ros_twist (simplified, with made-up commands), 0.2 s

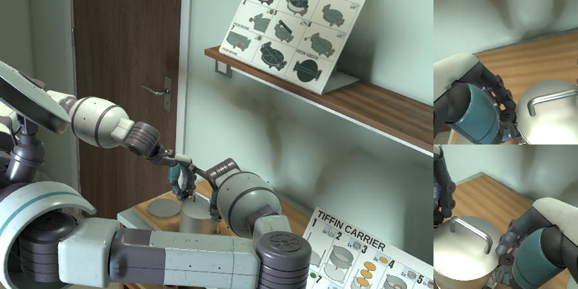R 700 -20 991, -8 24 -97, 95 31 -1, 15, tips 21 42 152, 34 75 154, 8 80 154. L 681 134 991, 7 -24 -97, -95 -31 0, 16, tips 21 -39 153, 35 -77 156, 8 -73 154. Base. Camera -379 -1217 2075, 58 66 -47, 77 -63 7

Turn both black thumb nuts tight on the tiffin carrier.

right_twist: {linear: {x: 0.001, y: 0.001, z: 0.002}, angular: {x: 0.01, y: 0.00, z: -0.77}}
right_gripper: {position: 0.000}
right_thumb: {thumb_x: 0.000, thumb_y: 0.000, thumb_z: 0.000}
right_index: {index_x: 0.000, index_y: 0.000, index_z: 0.000}
right_middle: {middle_x: 0.000, middle_y: 0.000, middle_z: 0.000}
left_twist: {linear: {x: 0.003, y: 0.003, z: -0.001}, angular: {x: -0.03, y: 0.00, z: -0.74}}
left_gripper: {position: 0.001}
left_thumb: {thumb_x: 0.003, thumb_y: -0.024, thumb_z: -0.010}
left_index: {index_x: -0.002, index_y: 0.017, index_z: -0.007}
left_middle: {middle_x: 0.001, middle_y: 0.013, middle_z: -0.007}
cmd_vel: {linear: {x: 0.000, y: 0.000}, angular: {z: 0.00}}
